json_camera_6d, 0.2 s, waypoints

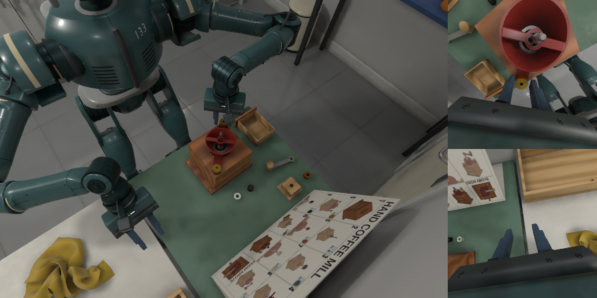R -179 216 678, 34 77 54, -75 57 -35, 40. L -2 -86 855, -5 48 87, -99 -14 2, 31. Base. Camera 849, 4 -48 -87
{"right": {"position": [-0.179, 0.216, 0.678], "rotation": [0.575, 0.283, -0.768, -0.747, 0.566, -0.350], "gripper": 0.040}, "left": {"position": [-0.002, -0.086, 0.855], "rotation": [-0.133, 0.865, -0.484, -0.990, -0.141, 0.021], "gripper": 0.031}, "base": [0.000, 0.000, 0.000]}

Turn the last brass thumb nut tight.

{"right": {"position": [-0.179, 0.216, 0.678], "rotation": [0.575, 0.284, -0.768, -0.747, 0.565, -0.350], "gripper": 0.040}, "left": {"position": [-0.003, -0.086, 0.855], "rotation": [0.371, 0.821, -0.434, -0.928, 0.307, -0.213], "gripper": 0.031}, "base": [0.000, 0.000, 0.000]}
